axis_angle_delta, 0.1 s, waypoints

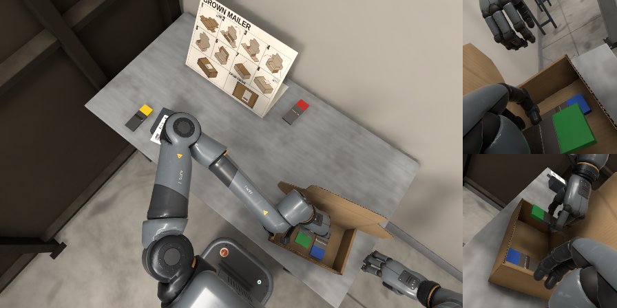R 398 -274 944, -1 0 -100, 9 100 0, 52, tips 17 13 123, 27 80 124, 6 81 125, -16 81 121. L 395 -41 907, -1 6 -100, -37 93 6, 24, tips 17 -19 108, 26 -74 109, 6 -45 63, -14 -43 57. Base. Camera 192 130 1827, 25 18 -95, 62 -78 1

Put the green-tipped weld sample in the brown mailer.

right position: 0.0 0.0 0.0; rotation: 0.31 -0.42 -0.86 0.8; gripper: 5.1; thumb: 0.0 0.1 0.0; index: 0.0 0.0 0.0; ring: 0.0 0.0 0.0
left position: 0.0 -0.1 -4.4; rotation: -0.10 0.02 0.99 0.5; gripper: 0.9; thumb: 0.2 -1.4 -0.3; index: -0.1 1.4 -0.6; middle: 0.0 0.0 0.0; ring: 0.0 0.1 0.0
base: 0.0 0.0 0.0
